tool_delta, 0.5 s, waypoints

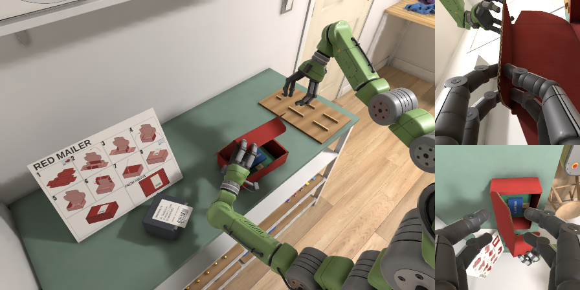R 291 659 858, -44 87 -24, 58 6 -81, 44, tips 18 -30 146, 18 29 147, -18 30 146, -18 -30 147. L 101 705 659, 37 -30 88, -31 85 43, 0, tips 18 0 145, 18 -12 146, -18 -4 145, -18 9 145. Base. Camera 1703, 0 73 68, 100 0 0

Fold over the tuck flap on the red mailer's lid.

R502522514503513500501t500500500i500500500m500500500r500500500 L500500502500500501501t499476483i501539473m501534475r501464476 B500500500
